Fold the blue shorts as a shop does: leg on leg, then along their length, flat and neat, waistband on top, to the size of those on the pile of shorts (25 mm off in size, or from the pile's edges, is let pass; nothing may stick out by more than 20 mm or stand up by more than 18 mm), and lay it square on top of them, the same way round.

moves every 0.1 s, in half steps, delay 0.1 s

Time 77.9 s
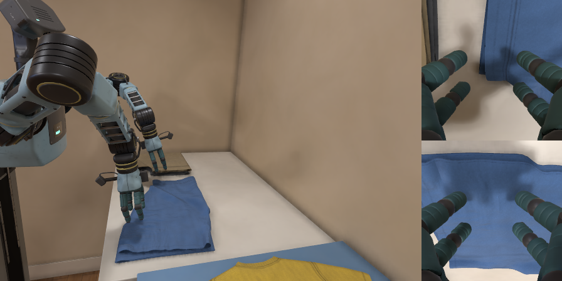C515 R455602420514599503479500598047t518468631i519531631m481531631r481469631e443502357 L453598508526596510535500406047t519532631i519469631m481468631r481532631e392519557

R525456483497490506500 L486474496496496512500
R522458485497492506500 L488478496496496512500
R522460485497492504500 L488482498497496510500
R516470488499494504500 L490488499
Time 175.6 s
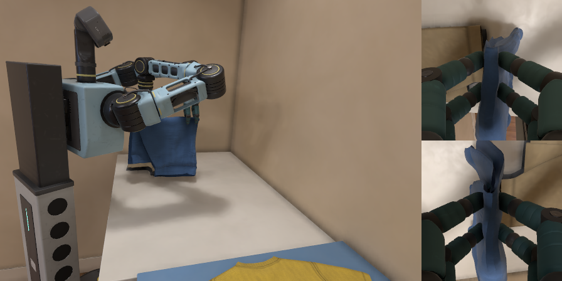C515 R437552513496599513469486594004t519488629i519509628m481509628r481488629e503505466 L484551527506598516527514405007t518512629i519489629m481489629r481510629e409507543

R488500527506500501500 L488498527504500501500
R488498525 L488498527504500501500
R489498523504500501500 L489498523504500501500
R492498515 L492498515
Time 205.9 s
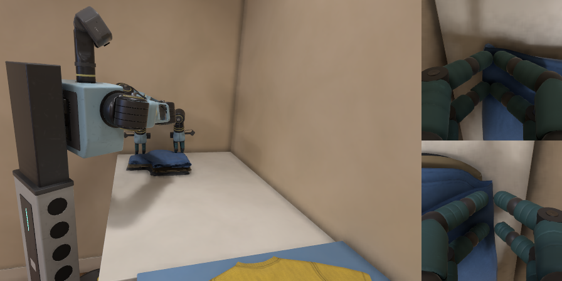C515 R409612589489593536471462588004t519489631i519510631m481511631r481490631e457543508 L461612604499597526527525407000t518509631i519493630m481491631r481505630e393533569

R500474498r500495502 L500474498
R500468498 L500468498
R501464496 L499464496
R503460496498500500500t500501500r500501500 L499460494
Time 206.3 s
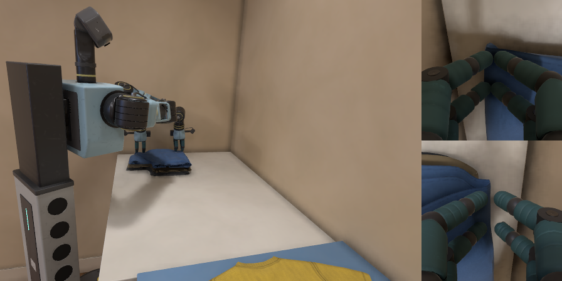C515 R409608589489593536471463588005t519489631i519510631m481511631r481486632e458541508 L461608604499597526527525407000t518510631i519493630m481492631r481507631e392531569

R503458492496500499500r500503499 L499458494t500501500i500496501m500498500r500503500
R503458490r500504498 L499458492498500500500
R504458486496500497500 L502458488
R504458484496500497500r500502499 L502460484
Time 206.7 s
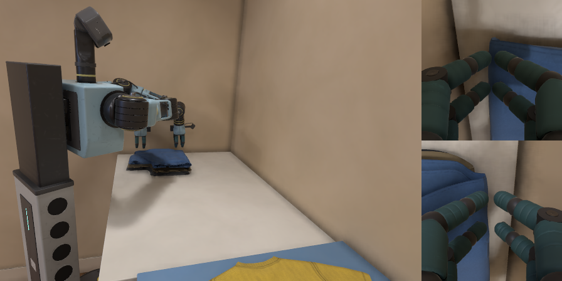C515 R410601588489593534471464589004t519489631i519510631m481511631r481487632e460537508 L461601603500597526527525407003t518510631i519491631m481491631r481509631e390527570

R507458483496500497500 L503460482
R509462481496500499500 L501462480498500500500
R509464479496500499500 L501464480
R507468479496500499500e515476496 L501468480e500492500
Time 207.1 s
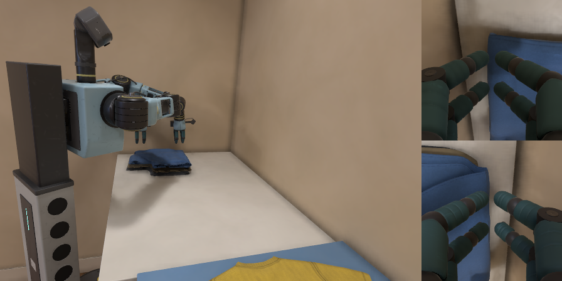C515 R411594586490594532471466590004t519490631i519510631m481511631r481489631e462533507 L462594601500597525526524407005t518511631i519490631m481490631r481510631e389523570

R507472479496500499500 L501470480498500500500e498486498
R507476483 L501474482
R504484486498500500500
hold
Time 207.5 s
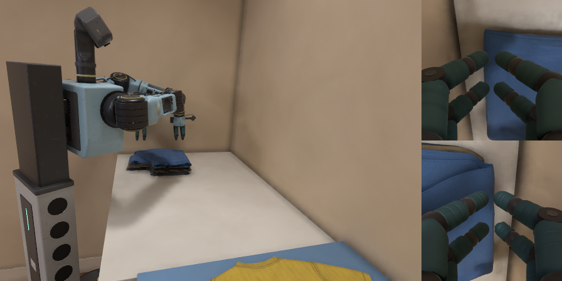C515 R412589583490595530471468590004t519490631i519510631m481511631r481489631e465529507 L462589598500597524527523406005t518511631i519490631m481490631r481510631e388520570

L501498496
hold
hold
R501496490498500500500t500495500i500505500m500504500r500496500 L501496490t500504500i500496500m500495500r500505500
R502492484t500494500i500506500m500506500r500494500 L502492484498500500500t500506500i500494500m500493500r500507500
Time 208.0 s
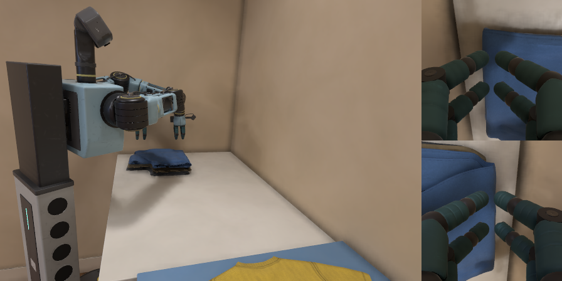C515 R412588582491595530471469590004t519490631i519510631m481511631r481489631e465529506 L462588597500597524527523406005t518511631i519490631m481490631r481510631e388519570

R505490479496500497500t500492500i500508500m500508500r500492500 L505490479t500507500i500492500m500492500r500508500
R505488477t500496500m500505500r500495500 L505488477496500499500t500505500
R508488475496500497500t500493500i500508500m500507500r500493500 L504488474t500507500i500492500m500493500r500507500
R508488473496500499500 L504488472496500499500m500494500r500506500
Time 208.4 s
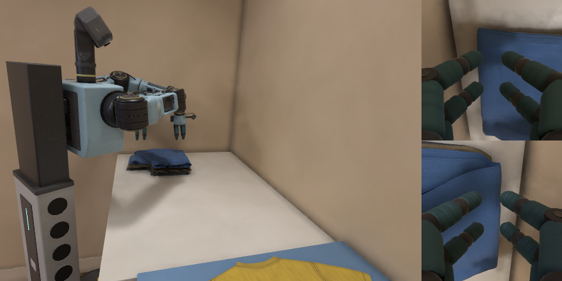C515 R413587579491596528470471591019t519482631i519517631m481517631r481483631e467528506 L463587595501597523527522406019t518518631i519483631m481483631r481517631e388518570

R506488471494500499500t500492500i500508500m500508500r500492500 L504488470t500508500i500492500m500492500r500508500
R507486469494500499500t500496500i500505500m500505500r500495500 L507486469496500497500
R509486467494500497500t500493500i500508500m500508500r500492500 L507484467496500497500t500507500i500492500m500492500r500508500
R509484467494500497500i500505500 L507484467494500497500t500505500
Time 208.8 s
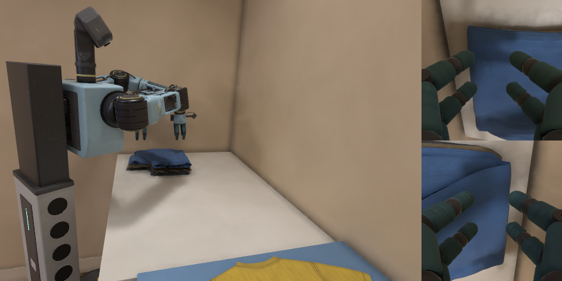C515 R414585575492596525470473592034t519475631i519525631m481524631r481476631e470526504 L464585590501598521527520406035t518526631i519475631m481475631r481525631e388517569

R509484467494500497500t500492500i500509500m500509500r500491500 L507486465t500508500i500492500m500492500r500508500
R507484465492500499500t500495500i500505500m500505500r500495500 L507486465494500499500t500505500
R509484465492500499500t500492500i500509500m500509500r500491500 L507484463t500508500i500492500m500492500r500508500
R509484463492500497500t500495500i500505500m500505500r500495500 L507484463494500499500t500505500
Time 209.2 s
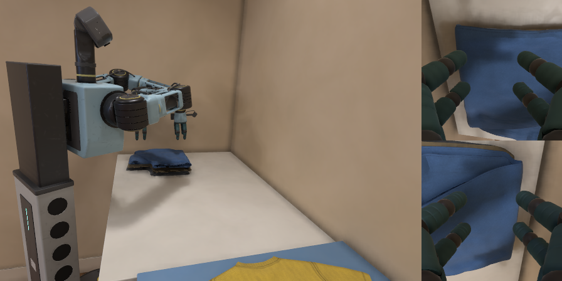C515 R415582569493597522470477593049t519467631i519532631m481532631r481468631e473524503 L465583584502598518527517405050t518533631i519467631m481468631r481532631e388516569

R509484465494500497500t500492500i500509500m500509500r500491500 L507484463t500508500i500492500m500492500r500508500
R507484465494500497500t500495500i500505500m500505500r500495500 L507484465494500499500t500505500
R507484465494500499500t500492500i500509500m500509500r500491500 L507482465t500508500i500492500m500492500r500508500
R509484465492500499500t500495500i500506500m500506500r500494500 L507484465494500499500t500505500
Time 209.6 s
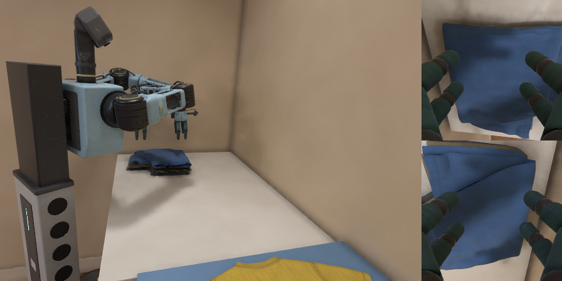C515 R417580563495598519470481593064t519460631i519540631m481540631r481460631e476522501 L467580578503599515527514405065t518541631i519460631m481460631r481540631e389514568

R509486465492500497500t500492500i500509500m500509500r500491500 L507484465t500508500i500491500m500491500r500509500
R509486467494500497500r500494500 L507486465494500497500t500505500i500494500m500494500r500506500
R507486467494500497500t500492500i500509500m500509500r500491500 L507484467t500508500i500492500m500491500r500509500
R507486469494500499500t500494500 L507486469496500497500t500505500m500494500r500506500
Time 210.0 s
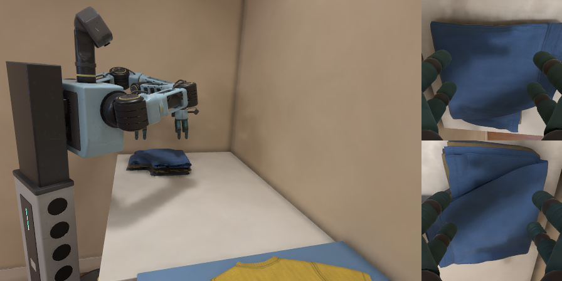C515 R419577557496599515470485594080t519452631i519548631m481548632r481452631e479521499 L468577572503599512527511404081t518549631i519452631m481452631r481548631e390513567

R506486471494500499500t500492500i500508500m500508500r500492500e509486491 L506486471496500499500t500508500i500492500m500492500r500508500
R506488471494500499500t500494500i500506500m500506500r500493500 L506488471496500499500m500494500
R506488473494500497500t500492500i500508500m500508500r500492500 L506488473496500499500t500508500i500491500m500492500r500508500
R506488475t500494500i500507500m500507500r500493500 L504488474496500499500
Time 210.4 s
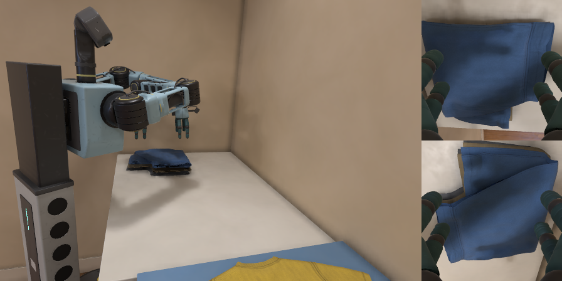C515 R420575552496599512469488594097t519443631i519556632m481556632r481444631e481519498 L469575567504599510527508404097t518557631i519444631m481444631r481556631e391512566

R505488477496500497500t500493500i500508500m500508500r500493500 L503488476t500507500i500492500m500492500r500508500
R503492480496500499500 L503490480496500499500r500506500
R502494486 L502494486
R501498492498500500500
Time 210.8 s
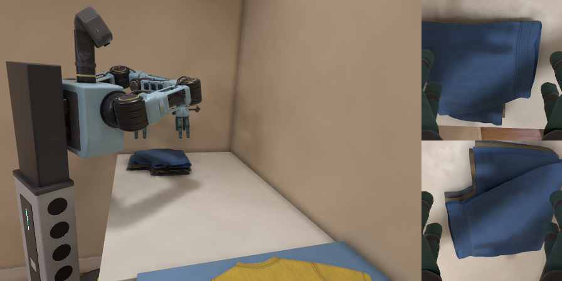C515 R421573548498600509469490595112t519435631i519565631m481565632r481435631e483517496 L470573563505600508527506404112t518565631i519435631m481435631r481564631e392512565

hold
hold
hold
R502500486500500502500 L502500484
R508504471501500504500 L506500471502500500500
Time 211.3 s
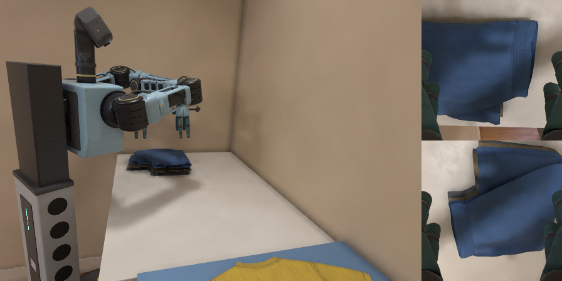C515 R421573547498600508469491595112t519434631i519566631m481566632r481434631e483517496 L471573562505600507527505404112t518566631i519434631m481434631r481566631e392512565

R512506457503500505500 L512500459
R515508450503498507500 L515502454
R516510446503498507500 L518502448502498500500
R516510444501498506500 L518504444
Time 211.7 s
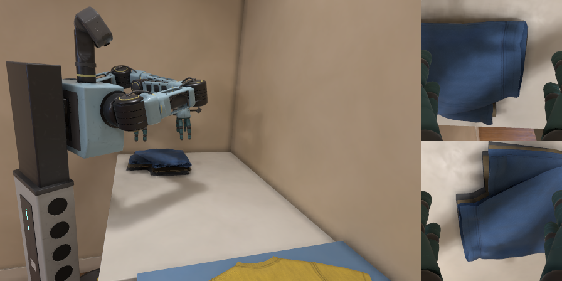C515 R423574540494599510469489594112t519434631i519566631m481566632r481434631e489518492 L473573555505600508527506404112t518566631i519434631m481434631r481566631e394511563

R519512440501500506500 L518502442504500501500e527494469
R519512438503500508500 L519504440e527494468
R517512436503500508500 L519504438
R517512436503498508500 L519504438502500500500
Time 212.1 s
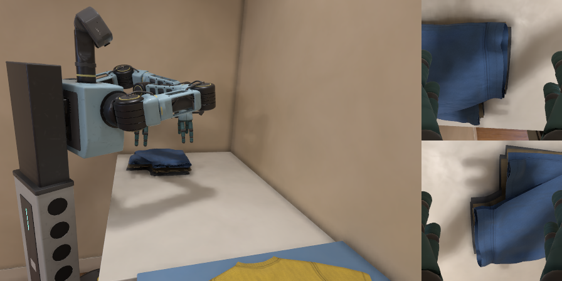C515 R427576530490599512469485594112t519434631i519566631m481566632r481434631e497520485 L476574545504599510527508404112t518566631i519434631m481434631r481566631e399510558

R517512438501498508500 L519502440
R517512440501500506500 L516502442502500500500
R516510444501500506500e532510446 L516502446502500500500
R514510447501500506500e530506446 L513502449
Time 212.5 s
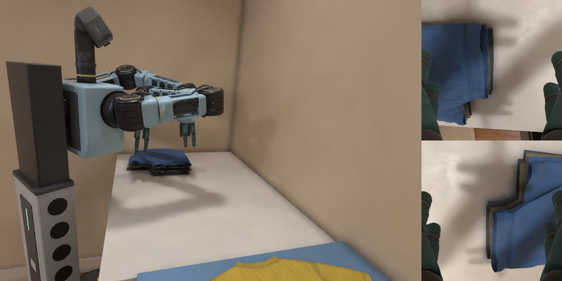C515 R430579519485598514470482594112t519434631i519566631m481566632r481434631e504523475 L480575535504599511528509404112t518566631i519434631m481434631r481566631e404511552

R513508453501498506500 L513502455502500498500
R510508461501498504500 L510502461
R506506475 L506502475
R502502488
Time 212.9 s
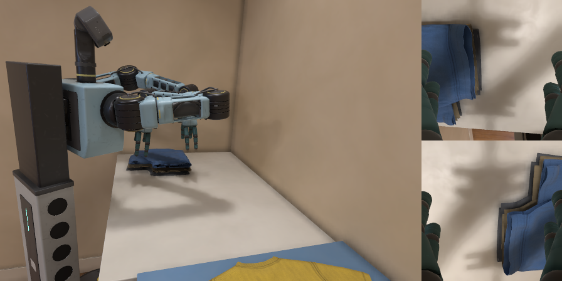C515 R433580511481597516470479593112t519434631i519566631m481566632r481434631e509524466 L483575527504599512528511404112t518566631i519434631m481434631r481566631e408511546

L496500497500500500500
L496498501
hold
hold
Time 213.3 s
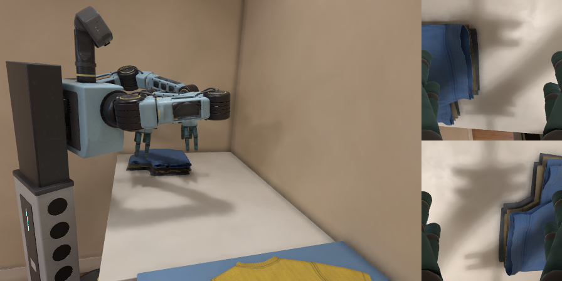C515 R433580510481597515470479593112t519434631i519566631m481566632r481434631e509524464 L483576526504599512528511405112t518566631i519434631m481434631r481566631e409511545

hold
R496500499
L496498501
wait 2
R496498499
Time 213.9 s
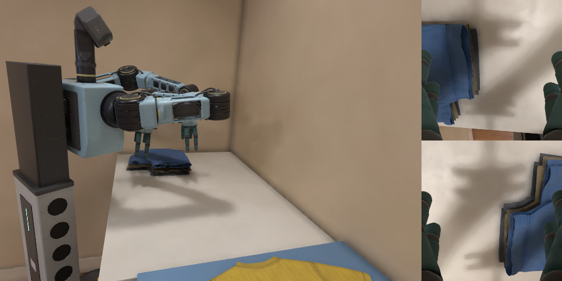C515 R433580510481597515470479593112t519434631i519566631m481566632r481434631e509524464 L483575526504599512528511404112t518566631i519434631m481434631r481566631e409511545

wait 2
L496512501
L495526503498500502500
L495540505494500501500
L497548508494498501500
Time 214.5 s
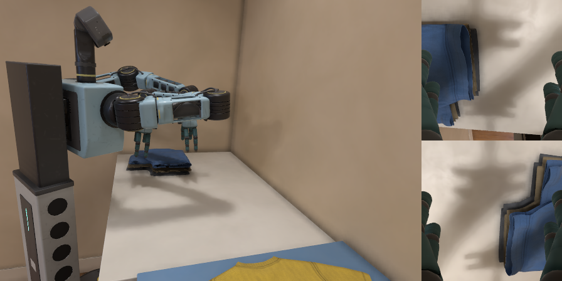C515 R433580510481597515470479593112t519434631i519566631m481566632r481434631e509524465 L483577527504599512528510404112t518566631i519434631m481434631r481566631e409512546

L497552510492498501500
L497556510492498503500
L495558509
L495558509494500501500
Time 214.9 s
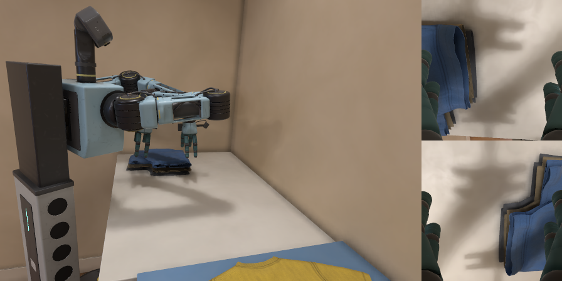C515 R433580510481597515470479593112t519434631i519566631m481566632r481434631e509524465 L482586528502600507528506404112t518566631i519434631m481434631r481566631e410517548

L495556509494500501500
L497552508492498501500
L497546508494498501500
L497540506494500501500
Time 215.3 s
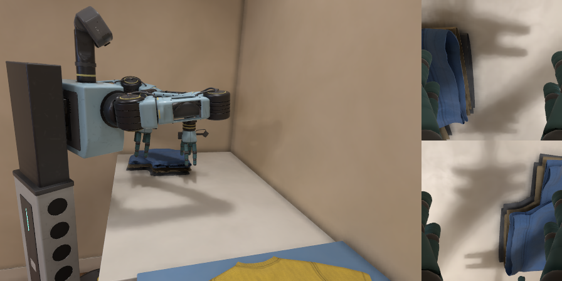C515 R433580510481597515470479593112t519434631i519566631m481566632r481434631e509524465 L482596530501600503529503404112t518566631i519434631m481434631r481566631e410524549

L497526504
L496510501498500500500
hold
L496498499
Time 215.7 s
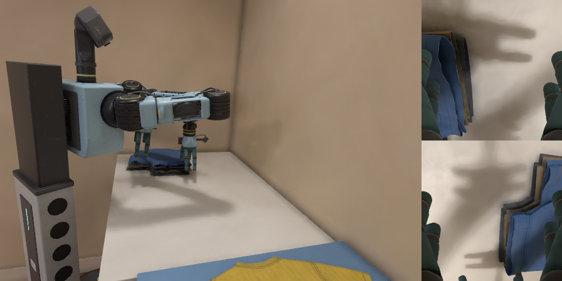C515 R433580510481597515470479593112t519434631i519566631m481566632r481434631e509524465 L482602530500600500529500404112t518566631i519434631m481434631r481566631e410527549

hold
hold
L500504498
L500508498
L500512498
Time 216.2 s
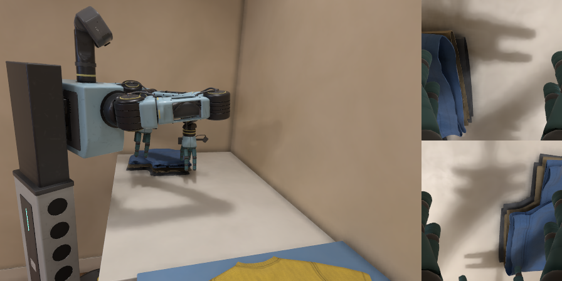C515 R433580510481597515470479593112t519434631i519566631m481566632r481434631e509524465 L482602530500600500529500404112t518566631i519434631m481434631r481566631e410527549

L498512500
L498512500
L496512499
L496512499
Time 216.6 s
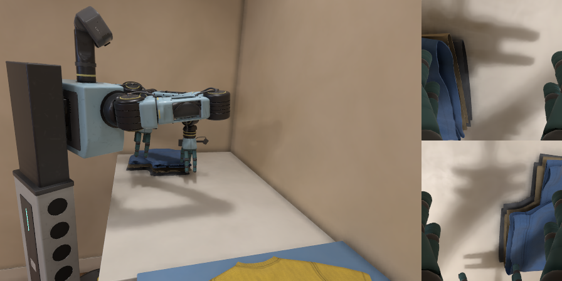C515 R433580510481597515470479593112t519434631i519566631m481566632r481434631e509524465 L482604530500600500529500404112t518566631i519434631m481434631r481566631e411529549

L496512499
L498512500
L498514500
L498514500
